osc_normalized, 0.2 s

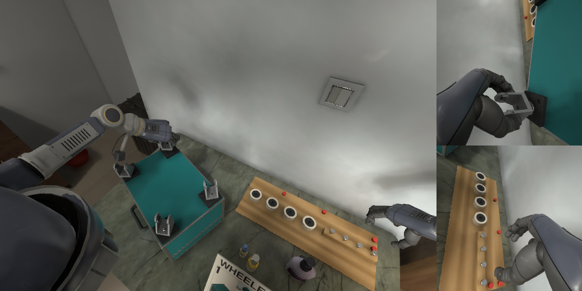R 458 -346 203, 0 -1 -100, 66 75 0, 57, tips 15 11 125, 23 82 126, 6 83 125, -10 40 66, -21 39 60. L 512 397 248, 46 18 -87, -35 94 0, 35, tips 15 -20 124, 24 -70 125, 6 -70 125, -10 -43 56, -22 -42 51. Base. Camera 107 29 780, 63 24 -74, 36 -93 0

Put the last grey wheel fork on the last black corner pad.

[0.000, 0.000, 0.000, 0.000, 0.000, 0.000, -0.18, 0.000, 0.000, 0.000, 0.000, 0.000, 0.000, 0.000, 0.000, 0.000, 0.000, 0.000, 0.000, 0.000, 0.000, 0.000, 0.001, 0.000, -0.026, 0.000, 0.000, 0.000, 0.58, 0.000, 0.000, 0.000, 0.000, 0.000, 0.000, 0.000, 0.000, 0.000, 0.000, 0.000, 0.000, 0.000, 0.000, 0.000, 0.000, 0.000, 0.000]
